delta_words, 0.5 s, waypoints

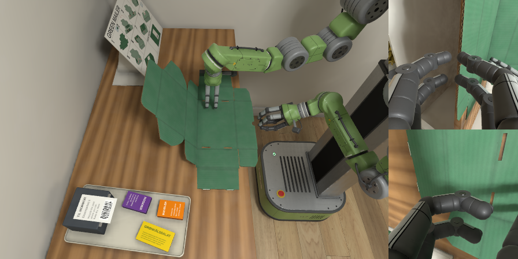R 74 810 771, 1 91 40, -2 41 -91, 64, tips 18 25 94, 18 104 127, -18 103 128, -18 22 98. L 278 860 602, -85 53 2, -53 -85 1, 7, tips 18 12 146, 18 -10 146, -18 -15 145, -18 10 145. Base. Camera 867, 0 83 55, 100 0 0

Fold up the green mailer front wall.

R left 1 down 31 near 10 tipaway 0 open 1t500500500i500503497m500500499r500500500 L left 13 up 1 tipaway 0 open 18t500508501i500490501m500496502r500509501 B500500500
